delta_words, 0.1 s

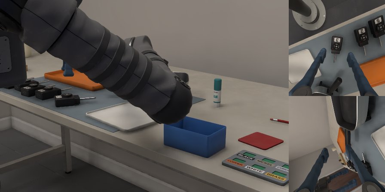R -61 294 1404, -17 30 94, -8 94 -32, 55. L -263 324 1431, -7 100 -1, -25 -1 97, 68. Camera 449, 0 28 96, 100 1 0

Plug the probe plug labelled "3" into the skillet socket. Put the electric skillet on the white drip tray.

R right 9 down 45 away 40 tipaway 6 ccw 2 L left 18 down 31 near 6 tipnear 1 ccw 2 tipleft 1
